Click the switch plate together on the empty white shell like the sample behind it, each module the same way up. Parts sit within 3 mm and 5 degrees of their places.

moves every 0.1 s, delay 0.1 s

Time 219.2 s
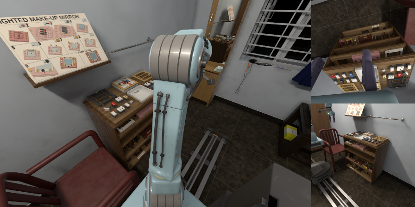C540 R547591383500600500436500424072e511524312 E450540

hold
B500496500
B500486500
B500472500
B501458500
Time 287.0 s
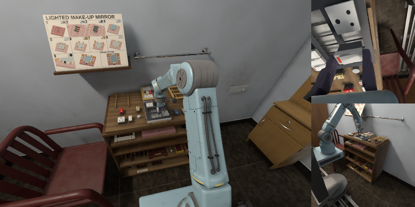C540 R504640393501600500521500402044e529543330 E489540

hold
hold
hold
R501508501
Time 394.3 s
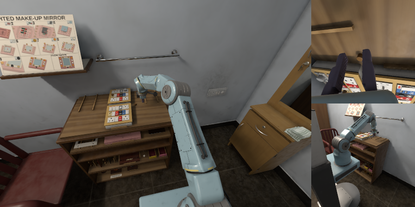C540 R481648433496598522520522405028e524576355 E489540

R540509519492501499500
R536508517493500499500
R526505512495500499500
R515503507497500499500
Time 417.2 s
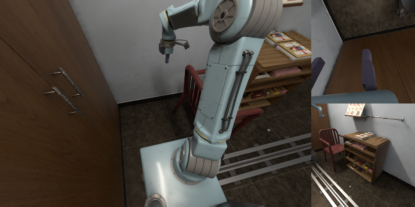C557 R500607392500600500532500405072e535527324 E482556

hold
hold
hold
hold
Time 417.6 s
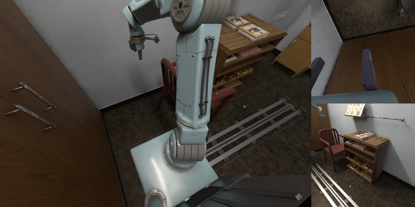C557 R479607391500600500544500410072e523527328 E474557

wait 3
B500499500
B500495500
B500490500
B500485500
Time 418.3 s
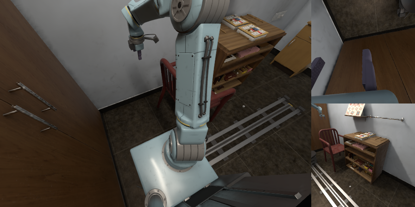C557 R479607391500600500544500410072e523526328 E474557

B500480500
B500475500
B500470500
B500466499
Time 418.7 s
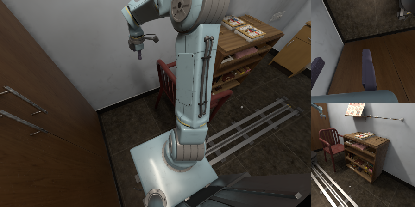C557 R479607391500600500544500410072e523526328 E474557

B500462499
B500457500
B500453500
B500449500
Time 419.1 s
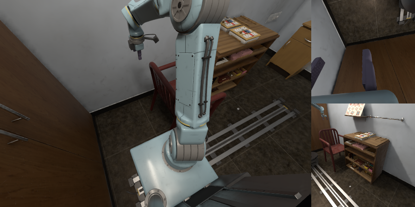C557 R479607391500600500544500410072e523526328 E474557

B500446500
B500443499
B500440499
B500438500
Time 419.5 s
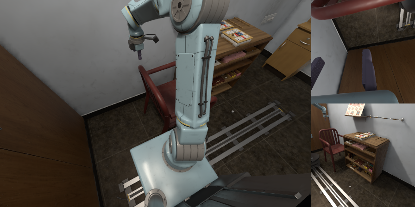C557 R479607391500600500544500410072e523526328 E474557

B500436500
B500434499
B500431499
B501429500
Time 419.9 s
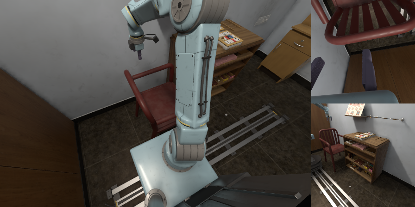C557 R479607391500600500544500410072e519527327 E474557

B501429500
B500428499
B500428499
B500428500
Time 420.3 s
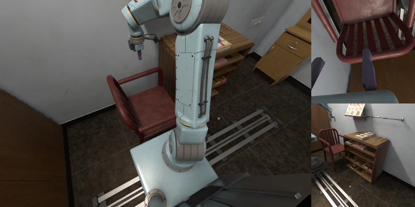C557 R479607391500600500544500410072e523526328 E474557

B500428500
B501428499
B501429499
B500431500
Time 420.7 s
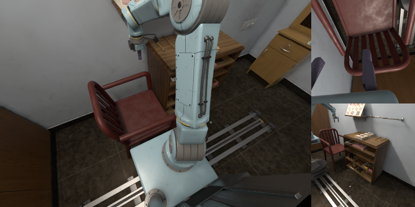C557 R479607391500600500544500410072e520527327 E474557

B500433500
B501435499
B501437499
B500440500
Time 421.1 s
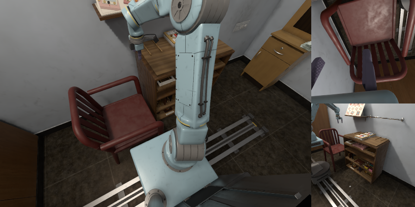C557 R479607391500600500544500410072e523527328 E474557

B500443500
B501446500
B501449499
B500452499
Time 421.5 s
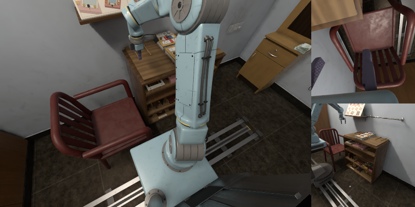C557 R479607391500600500544500410072e520527327 E474557

B500457500
B500461500
B500466500
B501470500
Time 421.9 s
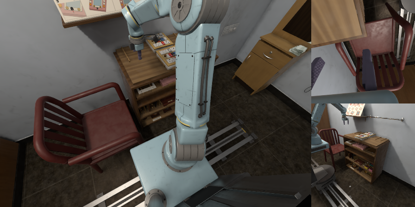C557 R479607391500600500544500410072e523527328 E474557

B501474500
B500479499
B500484500
B500489500
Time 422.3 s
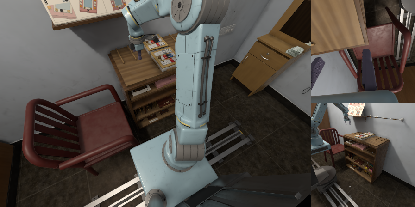C557 R479607391500600500544500410072e523527328 E474557

B500494500
hold
hold
hold
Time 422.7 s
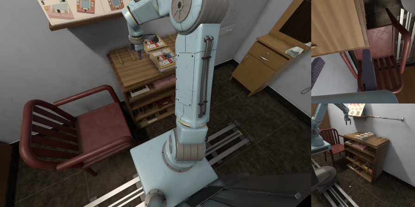C557 R479607391500600500544500410072e523527328 E474557

hold
E499501
E491505
E479511
E474513
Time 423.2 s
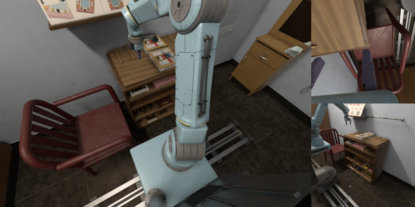C558 R476607390500600500546500411072e521526329 E473558

hold
hold
hold
hold
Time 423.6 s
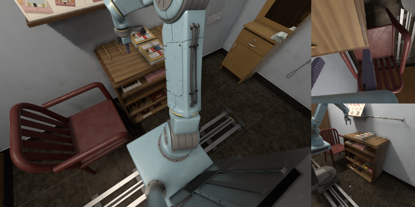C560 R464606389500600500552500415072e513526331 E469560

hold
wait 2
R507500499
R515501497500501500500
R528502495500502500500
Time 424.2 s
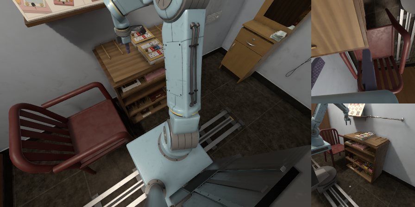C560 R467606388500600500552500415072e515525329 E469560

R540503493500502500467
R549503492500503500500
R552503491500503500500
R553503491500503500500
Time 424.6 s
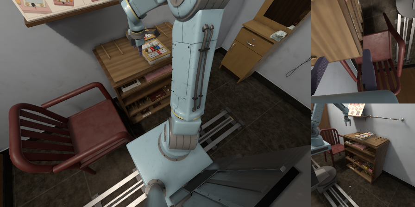C560 R486607384500600500549500413052e522520321 E469560

R554503491500503500500
R554503491500503500500
R553504491500503500500
R553504490500503500500
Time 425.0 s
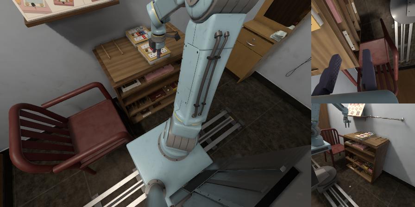C560 R513609380500600500544501410039e528517312 E469560

R554505491499503500500
R553509492500503499500
R553513493500504499500
R550518493500504500500
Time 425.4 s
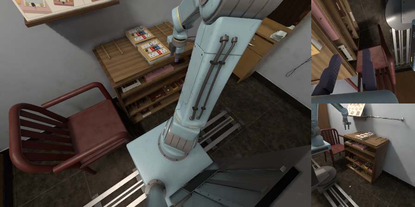C560 R533613377500600500540500408039e533516309 E469560

R549523494500503500500
R545528495500502500500
R542532497500502500500
R539538498500502499500
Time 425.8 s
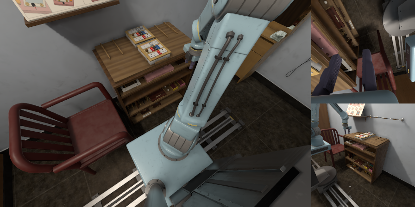C560 R555627374500600500536500407039e541519314 E469560

R535542499
R530545500500501500500
R526547501500501500500
R522549502
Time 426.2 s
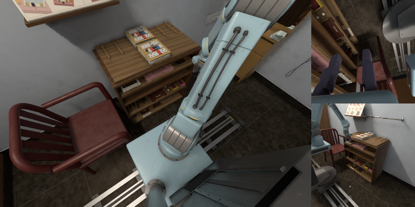C560 R566644374500600500535500406039e554528327 E469560

R520550503500501499500
R519550503
R519551503500501500500
R519550502
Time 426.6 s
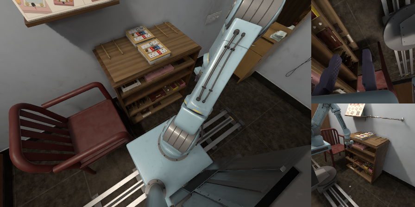C560 R575666375500600499533499406039e565542341 E469560

R519551503501501500500
R519551503
R519551503
R519550503500501499500
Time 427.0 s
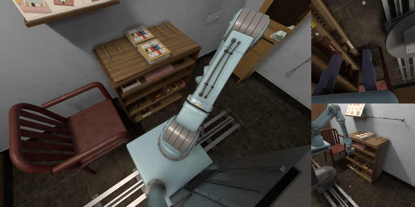C560 R583689376499600500532500405039e575560352 E469560

R519549503
R518547502
R515541502501501500500
R511531502
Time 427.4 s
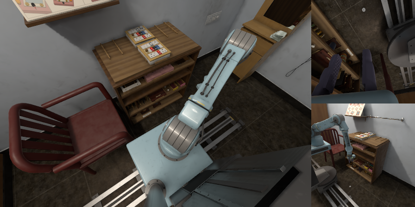C560 R591709377500600500531500405039e582579358 E469560

R507519501
R503508500
R501502500
hold
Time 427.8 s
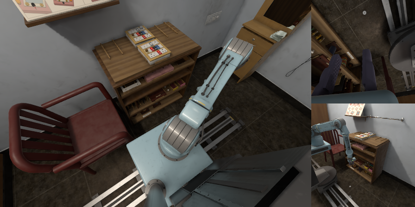C560 R593714378500600500530500405039e584584358 E469560

hold
hold
hold
hold
R499500500
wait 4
R500503500
R500507500e499507501
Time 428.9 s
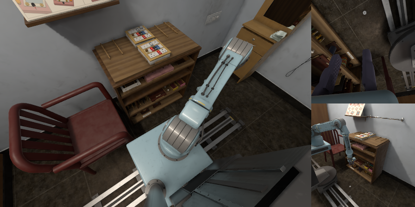C560 R592715378500600500530500405039e584584359 E469560

R500510500e499510500
R500512500e499512499
R500515500e500515500
R500519500e500518500
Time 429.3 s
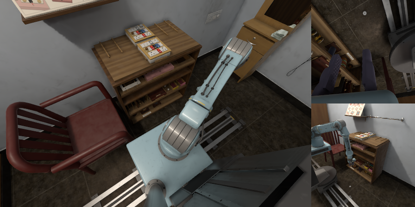C560 R592714378500600500530500405039e584585359 E469560

R500521500e500521500
R500525499e500525501
R500525500e500524501
R500525500e501525501
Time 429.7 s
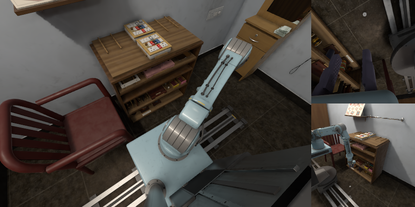C560 R592715377500600500530500405039e584587359 E469560

R500521500e500521500
R501519500e500519500
R500518500e500518500
R500517500e500518500
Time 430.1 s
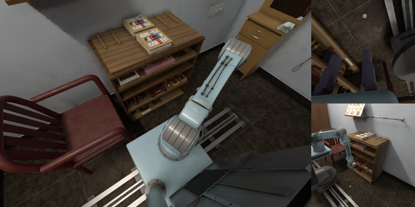C560 R592716377500600500530500405039e584587359 E469560

R500519500e500519500
R500520500e500520500
R500519500e500519500
R500518501e500518500
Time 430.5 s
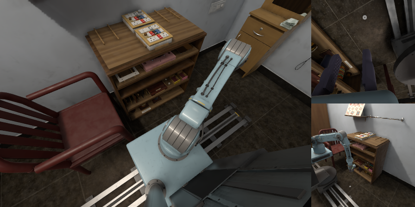C560 R592716377500600500530500405039e584587359 E469560

R500518500e500519500
R500519500e500519500
R500519500e500519500
R500520500e500520500
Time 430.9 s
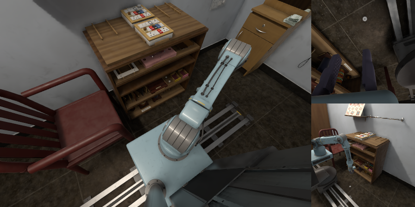C560 R592716378500600500530500405039e584587359 E469560

R500520500e500520500
R500519500e500519500
R500517500e500518500
R500518500e500518500
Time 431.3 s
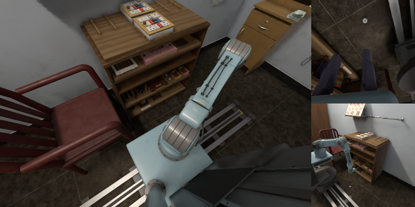C560 R592716378500600500530500405039e584587359 E469560

R500518500e500518500
R500518500e500518500
R500518500e500519500
R500520500e500520500
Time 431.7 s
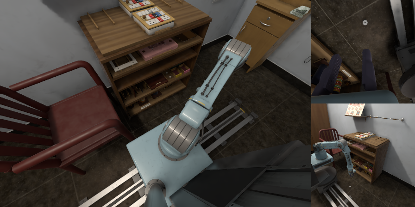C560 R592716378500600500530500405039e584587359 E469560

R500520500e500520500
R500519500e500519500
R500518500e500518500
R500518500e500519500
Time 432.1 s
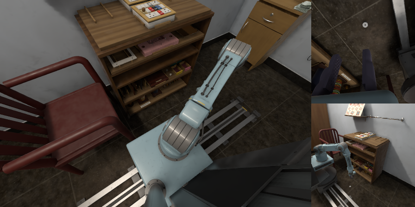C560 R592716378500600500530500405039e584587359 E469560

R500519500e500519500
R500518500e500518500
R500517500e500517500
R500517500e500517500
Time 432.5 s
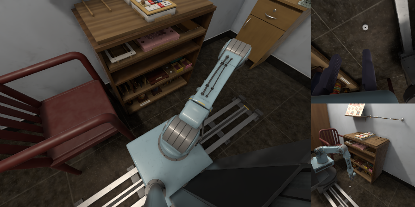C560 R592716378500600500530500405039e584587359 E469560

R500518500e500518500
R500519500e500519500
R500518500e500519500
R500517500e500518500
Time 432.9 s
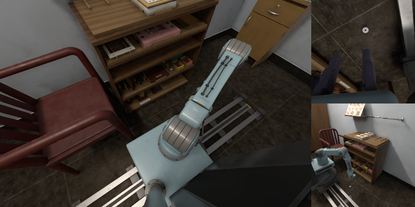C560 R592716378500600500530500405039e584587359 E469560

R500518500e500519500
R500520500e500520500
R500520500e500521500
R500520500e500520500
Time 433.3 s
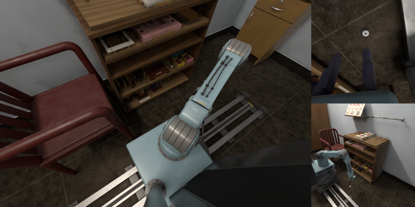C560 R592716378500600500530500405039e584586359 E469560

R500519500e500519500
R500516500e500517499
R500512500e499513498
R500510500e499510499
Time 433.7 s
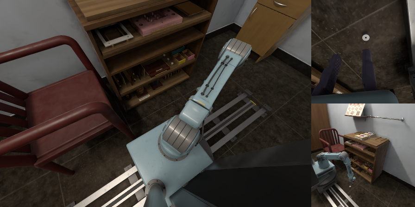C560 R592715378500600500531500405039e584585359 E469560

R500507500e500507500
hold
hold
hold
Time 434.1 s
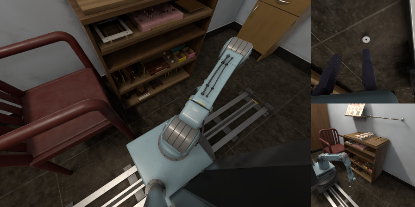C560 R592714378500600500530500405039e583584359 E469560

hold
R498505498499500502500
R496511497498500506500
R493520494496500511500
R490528492495500515500
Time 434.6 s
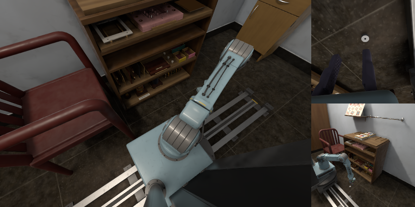C560 R591717377494600498531500405039e590589355 E469560

R487536490494500520500
R485540489493500522500
R486537490493500521500
R488531492494501518500
